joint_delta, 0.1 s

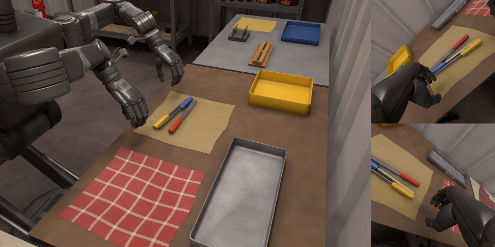R joints 116 3 -101 116 -110 93 -57, 387 61 74, 0 -1 -100, 99 -15 0, 36, tips 15 22 124, 21 72 125, 3 73 126, -13 73 122, -28 75 109. L joints 97 93 -86 136 72 -61 35, 388 327 74, 0 0 -100, -98 21 0, 36, tips 15 -21 125, 21 -72 126, 4 -73 125, -12 -73 122, -28 -75 109. Torso joints 201. Base. Camera 801 -596 607, -28 76 -59, 94 35 0

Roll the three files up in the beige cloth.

R481475485463463459456501t500500500i500500500m500500500r500500500l500500500 L480477488485428486597501t500500500i500500500m500500500r500499499l500500500 B500500500
